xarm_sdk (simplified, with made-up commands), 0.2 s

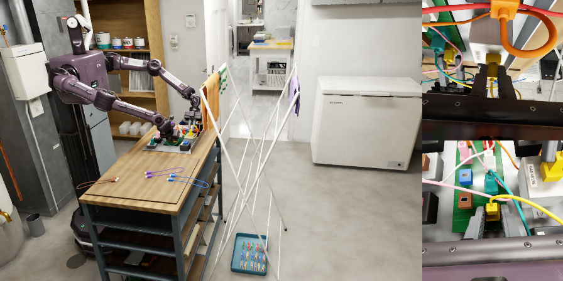R 561 81 45, -3 70 -71, 100 4 0, 25. L 648 152 84, 3 -71 -70, 100 3 0, 15. Base. Camera 1277 -1510 848, -26 86 -43, 96 27 -4
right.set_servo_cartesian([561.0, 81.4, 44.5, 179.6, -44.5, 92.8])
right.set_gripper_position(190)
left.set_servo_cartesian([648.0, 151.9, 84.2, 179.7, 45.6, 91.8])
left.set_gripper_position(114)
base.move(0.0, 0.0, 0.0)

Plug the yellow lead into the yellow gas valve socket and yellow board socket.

right.set_servo_cartesian([560.9, 81.3, 43.7, 179.5, -44.5, 92.9])
right.set_gripper_position(222)
left.set_servo_cartesian([647.7, 152.6, 82.8, 179.9, 45.5, 91.9])
left.set_gripper_position(222)
base.move(0.0, -0.1, 0.0)
